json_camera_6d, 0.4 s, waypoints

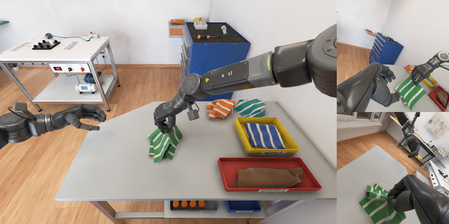R -14 71 588, 0 73 68, -100 -3 3, 0, tips 15 37 124, 22 51 126, 4 49 127, -13 47 121, -27 49 110. L -248 35 533, 90 39 20, -17 74 -65, 36, tips 15 -22 124, 21 -73 125, 4 -73 125, -12 -73 122, -27 -75 109. Base. Head 0 40. Camera 570, 0 -73 -68
{"right": {"position": [-0.014, 0.071, 0.588], "rotation": [-0.037, 0.684, -0.728, -0.999, -0.026, 0.027], "gripper": 0.000, "thumb": [0.015, 0.037, 0.124], "index": [0.022, 0.051, 0.126], "middle": [0.004, 0.049, 0.127], "ring": [-0.013, 0.047, 0.121], "little": [-0.027, 0.049, 0.110]}, "left": {"position": [-0.248, 0.035, 0.533], "rotation": [0.403, -0.545, -0.735, -0.174, 0.743, -0.646], "gripper": 0.036, "thumb": [0.015, -0.022, 0.124], "index": [0.021, -0.073, 0.125], "middle": [0.004, -0.073, 0.125], "ring": [-0.012, -0.073, 0.122], "little": [-0.027, -0.075, 0.109]}, "base": [0.000, 0.000, 0.000], "head": [0.001, 0.697]}

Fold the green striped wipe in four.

{"right": {"position": [-0.008, 0.044, 0.567], "rotation": [-0.038, 0.682, -0.731, -0.999, -0.034, 0.020], "gripper": 0.001, "thumb": [0.017, 0.060, 0.115], "index": [0.020, 0.038, 0.120], "middle": [0.005, 0.041, 0.123], "ring": [-0.013, 0.047, 0.121], "little": [-0.027, 0.049, 0.110]}, "left": {"position": [-0.248, 0.035, 0.532], "rotation": [0.414, -0.537, -0.735, -0.178, 0.744, -0.644], "gripper": 0.036, "thumb": [0.015, -0.022, 0.124], "index": [0.021, -0.072, 0.125], "middle": [0.004, -0.072, 0.125], "ring": [-0.012, -0.073, 0.122], "little": [-0.027, -0.075, 0.109]}, "base": [0.001, 0.000, 0.000], "head": [0.001, 0.697]}
